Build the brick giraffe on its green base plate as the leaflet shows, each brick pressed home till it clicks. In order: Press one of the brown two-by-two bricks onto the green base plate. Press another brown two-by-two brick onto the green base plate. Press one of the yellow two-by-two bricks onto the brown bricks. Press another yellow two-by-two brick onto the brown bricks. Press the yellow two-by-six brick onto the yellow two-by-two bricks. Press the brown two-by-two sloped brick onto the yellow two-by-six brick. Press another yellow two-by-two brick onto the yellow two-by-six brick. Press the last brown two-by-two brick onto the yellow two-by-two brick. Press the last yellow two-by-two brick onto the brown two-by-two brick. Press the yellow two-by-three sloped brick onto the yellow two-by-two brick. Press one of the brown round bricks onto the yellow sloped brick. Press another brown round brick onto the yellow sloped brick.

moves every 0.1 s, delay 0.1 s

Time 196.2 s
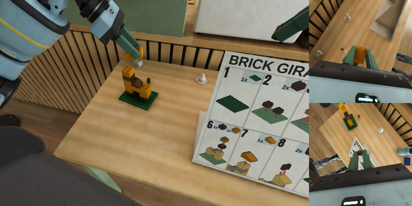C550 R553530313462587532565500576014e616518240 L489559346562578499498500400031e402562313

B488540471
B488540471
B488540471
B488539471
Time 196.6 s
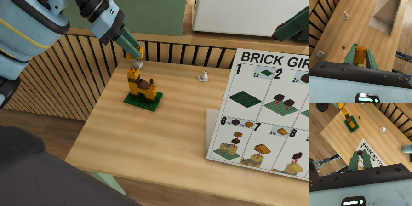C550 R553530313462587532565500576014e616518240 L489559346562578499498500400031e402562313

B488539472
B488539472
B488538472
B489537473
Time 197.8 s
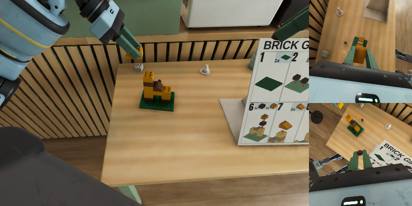C550 R553530313462587532565500576014e615518240 L489559346562578499498500400031e402562314

B493523483
B493521485
B494519486
B494517488
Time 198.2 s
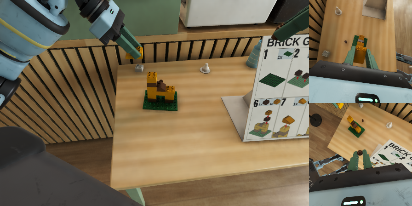C550 R553530313462587532565500576014e615518240 L489560346562578499498500400031e402562314

B495515489
B496512491
B497510493
B498507495
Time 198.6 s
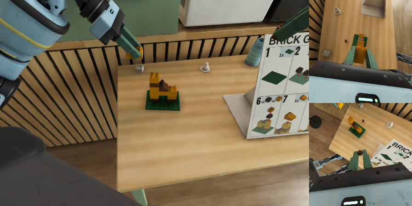C550 R553530313462587532565500576014e614518239 L489559346562578499498500400031e402562314

B498505496
hold
hold
hold
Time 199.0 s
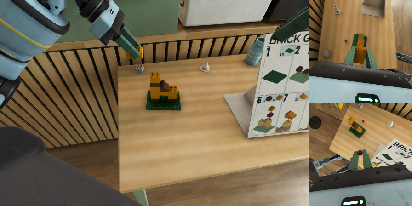C550 R553530313462587532565500576014e614518239 L489559346562578499498500400031e401562314

hold
hold
hold
L504519499500501500500
L508536498500502500500
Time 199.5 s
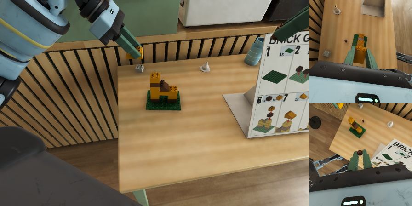C550 R553530313462587532565500576014e614518239 L489559346562578499498500400031e401562314

L507534498
L505522499
L503510500
L501503500
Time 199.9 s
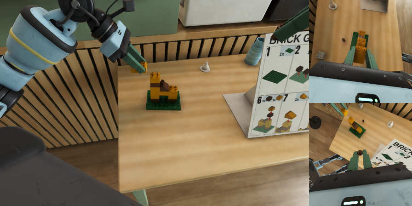C550 R553530313462587532565500576014e614518239 L492572345562578498497500400031e400567312

hold
hold
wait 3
L509500500501500500500
L519501500503500499500
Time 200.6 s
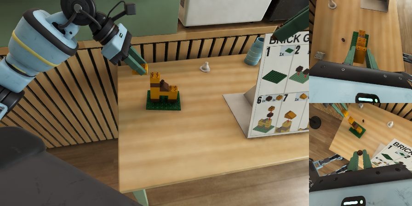C550 R553530313462587532565500576014e614518239 L492573345562578498497500400031e400568312

L521502499504500499500
L516502499504500499500
L511502499504500499500
L507503499503500499500
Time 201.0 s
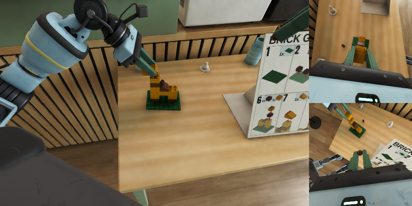C550 R553530313462587532565500576014e614518239 L500574345563577503497506400031e405569314

L504505499502500499500
L502506500501500500500
L501505500498499505500
L501504500495499510500
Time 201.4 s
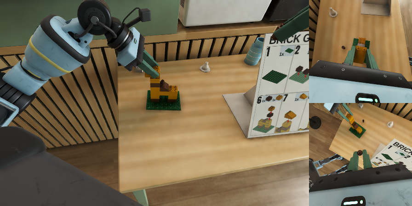C550 R553530313462587532565500576014e614518239 L502575345563577505497508400031e406570314

L502504500491500508500
L502504501489500503500
L500502502491500495500
L499502503495499490500
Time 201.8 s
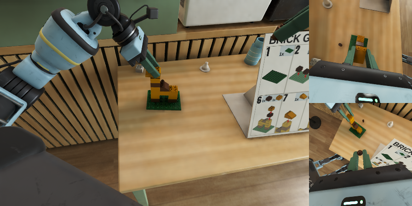C550 R553530313462587532565500576014e614518239 L503576345557582495497495400031e411568317

L498501502501499490500
L497502500508500493500
L498502499510500499500
L499503499507500505500
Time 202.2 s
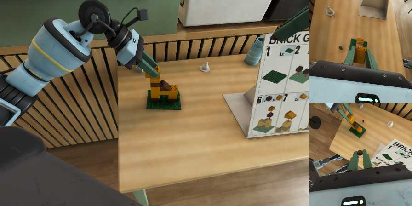C550 R553530313462587532565500576014e614518239 L502576345568574499497501400031e406572313

L500504500501500507500
L501506500496500505500
L501509500496500504500
L501511500498500504500
